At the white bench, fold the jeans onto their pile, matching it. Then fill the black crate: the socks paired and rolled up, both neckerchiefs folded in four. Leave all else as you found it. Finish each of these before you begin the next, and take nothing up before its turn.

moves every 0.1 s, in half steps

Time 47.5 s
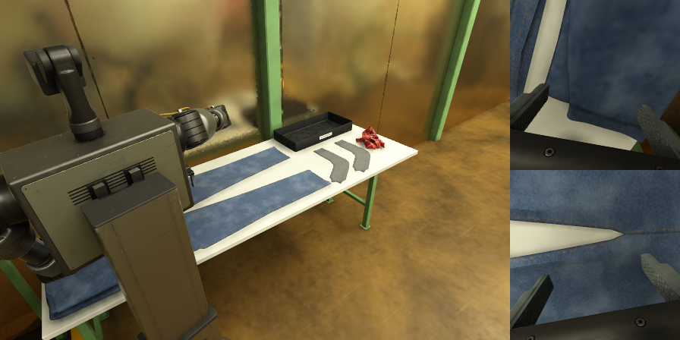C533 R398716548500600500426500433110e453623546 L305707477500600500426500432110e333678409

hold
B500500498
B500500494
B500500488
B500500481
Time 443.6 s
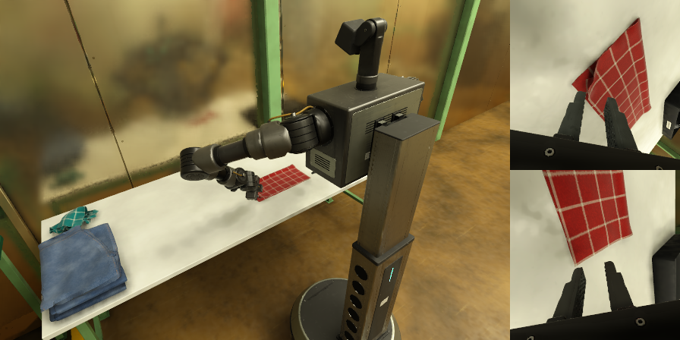C533 R562726594463571560463429560025e624645609 L488726550514576563517435574025e439633473

hold
R487496504494508503500 L508496503499488496500
R475492511490516504503 L513494507496474490503
R473490518489522506500 L518492510496468487500
R473490518489522506500 L517492511497466486500
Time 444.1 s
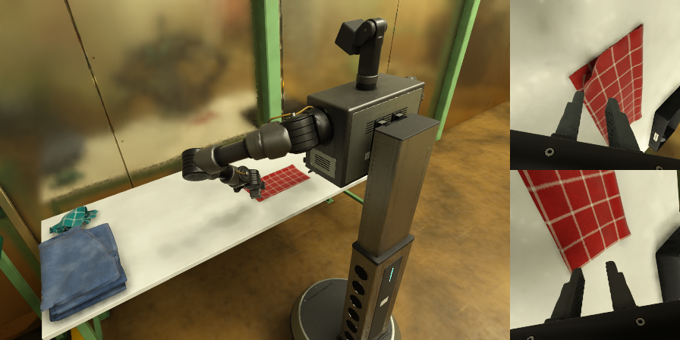C533 R558724596468574559472433569028e634657603 L491724551509577563500437577028e440635474

R472490517489522509500 L517494511497466486500
R470490516489522509500 L516496510496466487500
R467490516489522506500 L516496510496468487500e511510528
R469492514489522506503 L517496511497468486503e510506530
R472494514489522506500 L517496514497466486500e513510530
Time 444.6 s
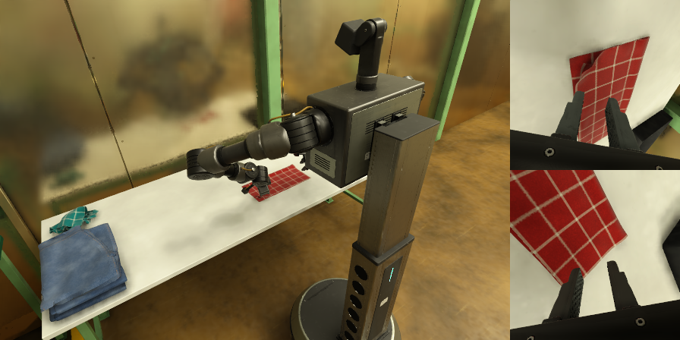C533 R551723600474578557488439578031e637675586 L494724554501578562472440575028e443638479

R472494514490522507500 L517496514496466487504
R472496511489522506500 L517498511496466487500
R469494511489522506500 L517498511496468487500
R470498510489522506500 L517500511496468487500
R470498510487522507503 L518498513496466487500
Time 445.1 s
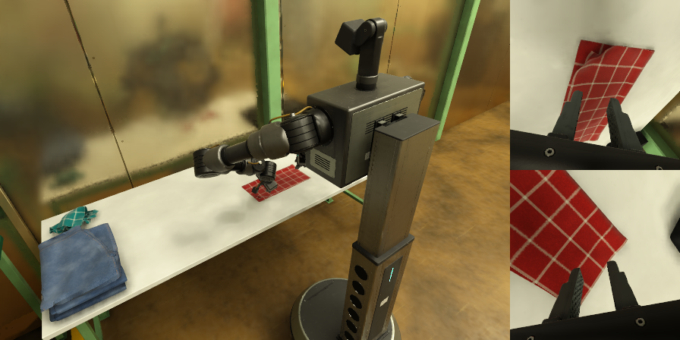C533 R543722604481583552509449585031e628682575 L499723557492581558442449563032e447642487

R470498510487522507500 L518500513494466486500e524514541
R472498509489522506504 L518500516496466484504e527514541
R470498507489522506500 L517500514497466486500
R470500507489522506500 L518500513496466487500
R469500509489522506500 L517500514496466487500
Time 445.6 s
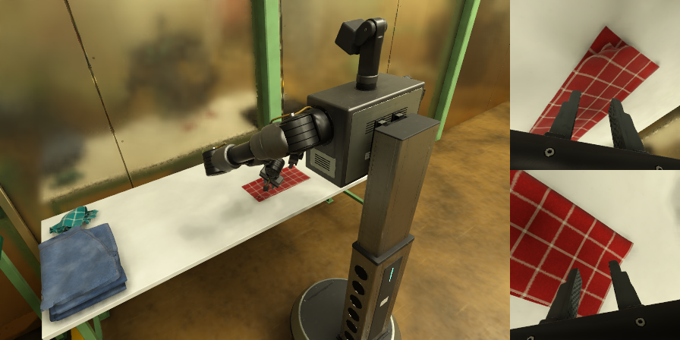C533 R535722606487588546528459587035e617684570 L504723561486584552420459544036e454646496

R470500507489522506500 L518500516496466487500
R472500506489522506500 L518502516496468487500
R470500504489522506503 L520502514496466487500e541516544
R469500506489522506500 L520504514496466487500e540510545
R467500504489520506500 L520502517496468487503e537500548
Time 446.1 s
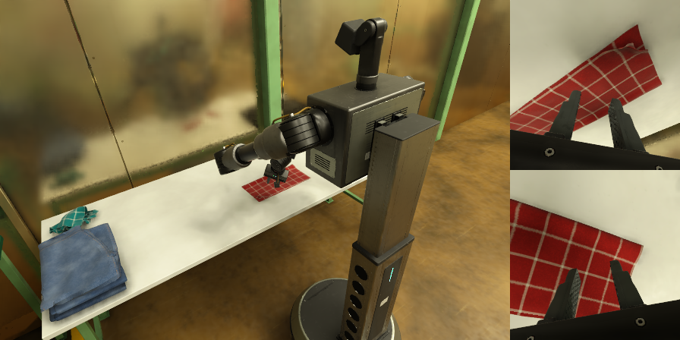C533 R529722607490591539545469584038e606681568 L508723564482587545408469523036e464651506

R465504504489520506500 L521504521496468487500e537490551
R462506504489522506500 L524506521496468487500e537482554
R460510503489522506500 L527510524496468487500e537480551
R460512500489520506503 L525510525496468487500e537480548
R460514500487520507500 L527512527496466487500e538484544
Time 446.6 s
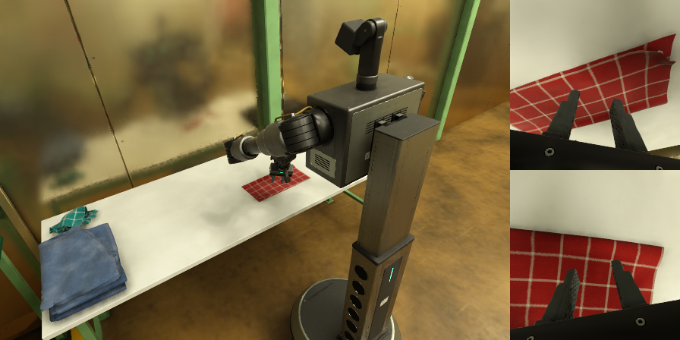C533 R519724608492595531561480577041e595676567 L515725570481591537402481496039e473648519

R460514500489520506500 L525514525497468486500e535484538
R462516499489522506500 L525516525497468486503e534494528
R462518499489520506500 L523516523496468487500
R466520497489520506500 L523516520496468487500
R472518497490520507500e466480492 L520516517497470486500
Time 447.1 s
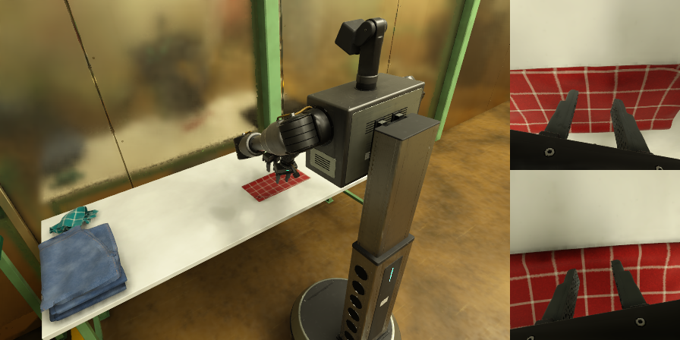C533 R509730608493597521576492564041e584669567 L521730577483595527406493466042e483647526

R479518499490522507500e473484490 L517516514499468487500
R483518497489520506500e476484493 L514518508497470489500
R490518499490516504500 L508518506499476490500
R496518499494512503500 L503518503499484493500
R499520499 L500518500499492496500
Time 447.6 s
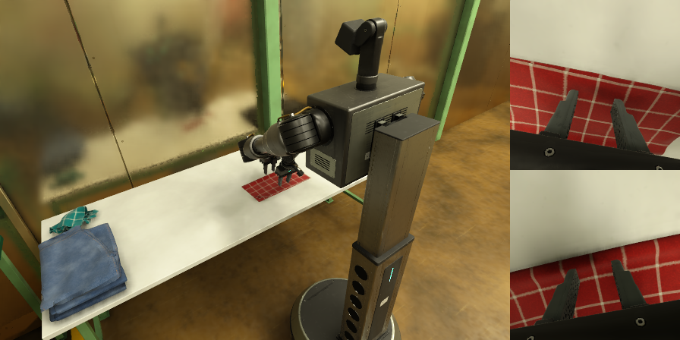C533 R505735608491599515585500553041e579665566 L524734578486597522415500447042e487651526

R499520499 L500518500
R500520500 L501520499
R500522500 L501520499
R500524500 L500524500
R500522500 L500522500
